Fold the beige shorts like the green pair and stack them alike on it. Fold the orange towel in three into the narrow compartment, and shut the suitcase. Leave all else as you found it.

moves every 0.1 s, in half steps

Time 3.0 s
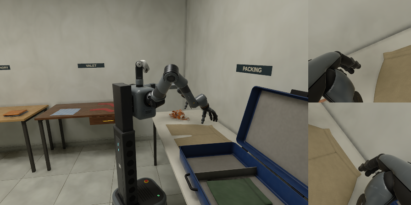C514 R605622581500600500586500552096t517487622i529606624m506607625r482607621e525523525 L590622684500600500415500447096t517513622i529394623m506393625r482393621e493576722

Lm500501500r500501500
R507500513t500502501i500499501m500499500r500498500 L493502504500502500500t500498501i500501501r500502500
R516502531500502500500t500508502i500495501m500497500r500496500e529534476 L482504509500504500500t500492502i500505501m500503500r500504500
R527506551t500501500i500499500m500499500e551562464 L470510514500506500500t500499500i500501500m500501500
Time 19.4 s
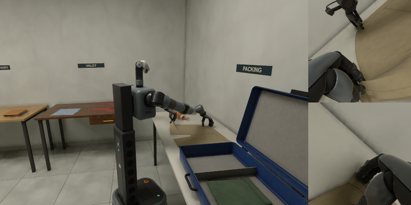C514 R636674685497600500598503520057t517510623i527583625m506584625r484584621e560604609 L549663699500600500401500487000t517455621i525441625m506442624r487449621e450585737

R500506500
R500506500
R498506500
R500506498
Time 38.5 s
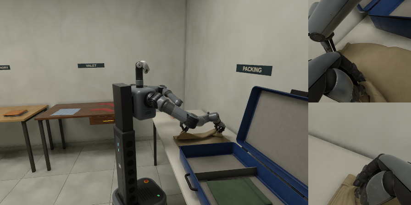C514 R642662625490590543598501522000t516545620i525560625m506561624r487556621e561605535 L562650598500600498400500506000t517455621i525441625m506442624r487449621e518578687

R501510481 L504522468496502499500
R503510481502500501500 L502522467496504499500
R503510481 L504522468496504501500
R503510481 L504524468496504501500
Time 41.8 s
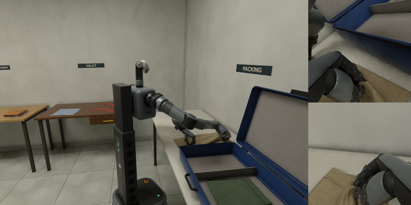C514 R646668605484570569598501521000t516545620i525560625m506561624r487556621e556603527 L566668565496599485403500524000t517455621i525441625m506442624r487449621e516601662

R502498491513500503500 L499498490
hold
hold
L500500500
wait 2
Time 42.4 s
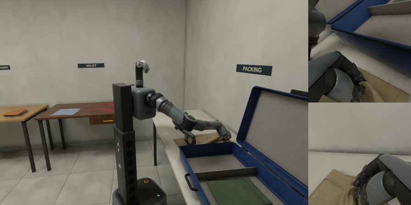C514 R646668604484567572598501522000t516545620i525560625m506561624r487556621e554606527 L566668564496599485403500525000t517455621i525441625m506442624r487449621e516601662

Rt505521489i499482493m500491496 Lt504478489i498519492m500509496r500499500
Rt503506498i499490497m500495498r500503500 Lt502493497i499510497m500504498r500495500
Rt501492503i500498500m500498500r500505500 Lt500507502i500501500m500499500r499492500
Rt501488503i500501500m500499500 Lt500511503i500499500m500498500
Rt501487503i500501500r500503500 Lt500512503m500498500
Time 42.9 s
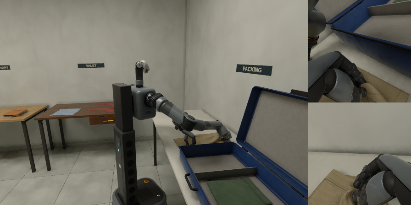C514 R646668604484567572598501522007t517536623i525560625m506560624r486560621e554606527 L566668564496599485403500525005t517463623i525441625m506441624r486441621e516601662

Rt500490501m500501500 Lr500498500
Rt500497500 Lt500502500
Ri500501500m500501500r500501500 Li500499500r500499500
R500500498t500500499i500503500m500503500r500503500 Lt500501500i500497500m500498500r500497500
Rt500499500
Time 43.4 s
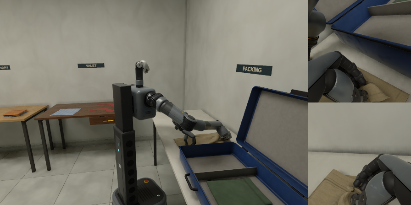C514 R646668604484567572598501522014t517531623i525562625m506561624r486562621e554606527 L566668564496599485403500525011t517467624i525439625m506440625r486439621e516601662

Rt500499500 Lm500498500
R500498500t500498500i500502500m500502500r500502500
Rt500498500i500502500m500502500r500503500 Lt500503500i500497500m500497500r500497500
R501498498i500501500r500502500 Lt500501500i500500499m500499500r500499500
Rt500496500i500504500m500504500r500504500 L498498500t500505500i500495500m500495500r500495500
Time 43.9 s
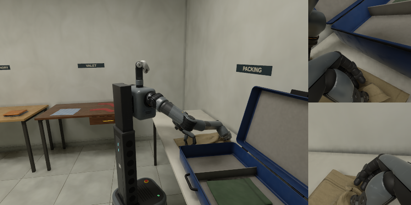C514 R646668604484567572598501521020t517529623i525565625m506565624r486566621e554606527 L566668564496599485403500525017t517470624i525436625m506436625r486436621e516601662

Rt500499500i500501500m500501500r500501500 Lt500501500i500499500m500499500r500499500
R500500498t500495500i501505500m500505500r500505500 Lt500506500i501494501m500494500r500495500
Lt500505500r500496500
hold
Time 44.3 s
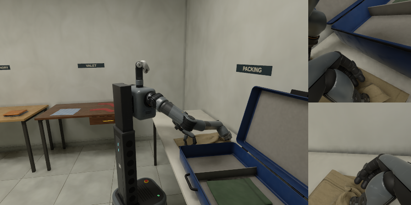C514 R646668603484567572598501521028t517525623i526569625m506569624r485570621e554606527 L566668564496599485403500525026t517474624i525432625m506431625r485431621e516601662

Li500498500m500498500r500498500
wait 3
Rt500498500i500501500m500501500r500501500
R500498500t500497500i500503500m500503500r500502500 Lt500503500i500497500m500497500r500497500
R501498498t500499500i500501500m500501500r500501500 Lt500501500i500500499m500501500r500500499
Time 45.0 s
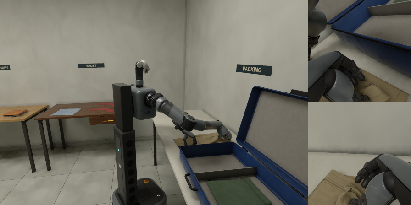C514 R646668603484567572598501522034t517521623i526572625m506572624r485572621e554606527 L566668564496599485403500525033t517478624i526428625m506428625r485428621e516601662

Rt500496500i500504500m500504500r500504500 L500498500t500505500i500495500m500495500r500495500
hold
R500500500m500503500 Lt500504500
hold
hold
